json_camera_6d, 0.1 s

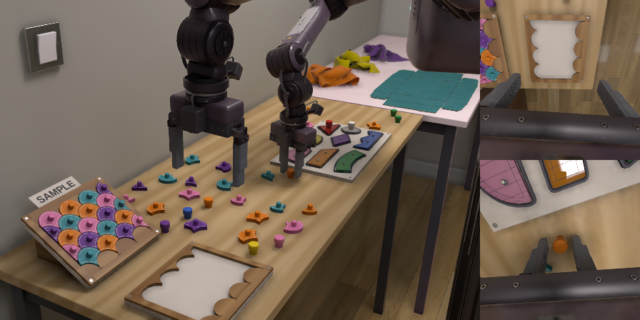R 130 26 1407, -1 91 41, 74 28 -61, 34. L -53 15 895, -1 91 41, 84 23 -49, 110. Base. Camera 609, 1 -92 -40
{"right": {"position": [0.130, 0.026, 1.407], "rotation": [0.676, -0.294, 0.676, 0.737, 0.283, -0.613], "gripper": 0.034}, "left": {"position": [-0.053, 0.015, 0.895], "rotation": [0.545, -0.334, 0.769, 0.838, 0.230, -0.494], "gripper": 0.110}, "base": [0.000, 0.000, 0.000]}

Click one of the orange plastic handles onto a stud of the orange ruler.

{"right": {"position": [0.130, 0.026, 1.407], "rotation": [0.676, -0.294, 0.676, 0.737, 0.283, -0.614], "gripper": 0.000}, "left": {"position": [-0.053, 0.015, 0.895], "rotation": [0.545, -0.333, 0.769, 0.838, 0.231, -0.494], "gripper": 0.110}, "base": [0.000, 0.000, 0.000]}
